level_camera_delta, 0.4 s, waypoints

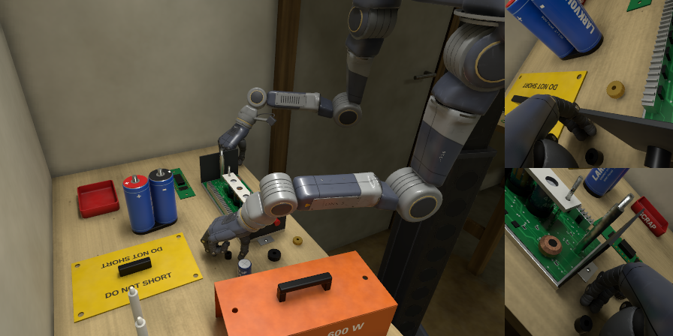R -50 595 1012, 0 100 1, -75 1 -67, 40, tips 14 19 124, 24 74 125, 6 74 126, -10 40 66, -22 39 59. L -43 596 600, 0 100 0, 95 0 -31, 50, tips 15 -15 124, 23 -78 126, 7 -80 125, -10 -40 66, -22 -40 59. Base. Camera 611, 1 51 86, 100 -3 0

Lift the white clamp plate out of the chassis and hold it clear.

R490403480500503500500t500500500i500500500m500500500r500500500l500500500 L502387525500489500499t500500500i501500500m500502500r500500500l500500500 B500500500
